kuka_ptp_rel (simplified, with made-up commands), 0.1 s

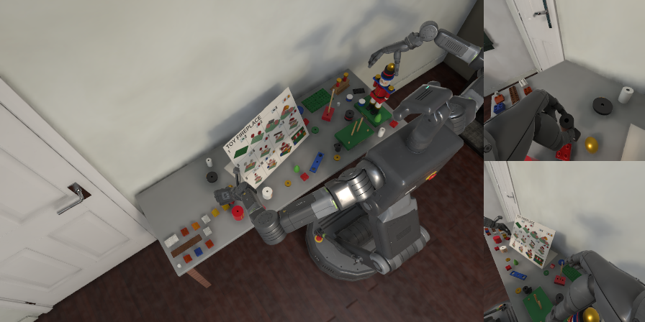R joints 62 83 -50 109 119 -66 4, 381 -291 414, -24 44 -87, 88 47 0, 96, tips 15 -12 123, 21 106 124, 4 106 125, -13 107 122, -28 104 102. L joints 34 75 -73 86 16 -40 138, 437 566 82, 42 -14 -90, -33 -94 -1, 15, tips 15 -25 124, 15 -67 126, 6 -44 67, -9 -40 60, -21 -39 54. Torso joints 383. Base. Camera -230 734 1684, 42 -19 -89, -55 -83 -8

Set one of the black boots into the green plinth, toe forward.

L: PTP_REL {A1 0.16, A2 1.28, A3 0.25, A4 5.11, A5 0.71, A6 -3.39, A7 -1.42}
L: GRIP(0.0)
L: SET_thumb({thumb_x 0.0, thumb_y -1.0, thumb_z 0.0})
L: SET_index({index_x 0.0, index_y 1.1, index_z 0.0})
L: SET_middle({middle_x 0.0, middle_y 0.0, middle_z -1.8})
L: SET_ring({ring_x -1.0, ring_y -1.0, ring_z 0.0})
